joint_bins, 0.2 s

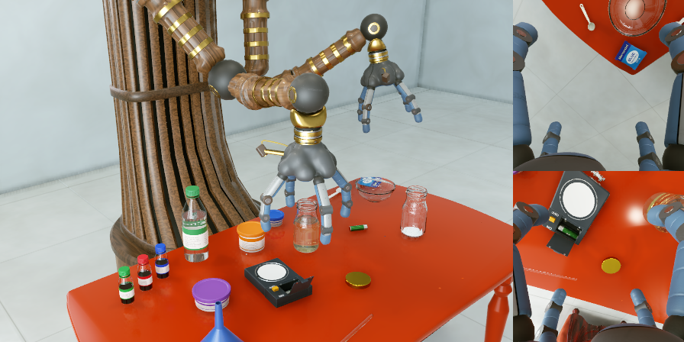R joints -49 37 64 85 -33 -101 -85, 700 -143 161, 1 0 -100, 36 93 0, 170, tips 0 -95 179, 94 0 179, 0 95 179, -95 0 179. L joints 104 -9 -70 129 -8 -113 51, 469 451 232, 20 11 -97, 1 -99 -11, 195, tips 0 110 179, 110 0 179, 0 -110 179, -110 0 179. Torso joints 216. Camera 1439 -895 689, -72 59 -37, 64 77 -2

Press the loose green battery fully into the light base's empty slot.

112 134 133 132 121 124 165 203 128 130 128 122 128 128 128 122 128 134 128 128 128 129 127 128 129 127 129 255 128 128 128 128 128 128 128 128 128 128 128 128 127
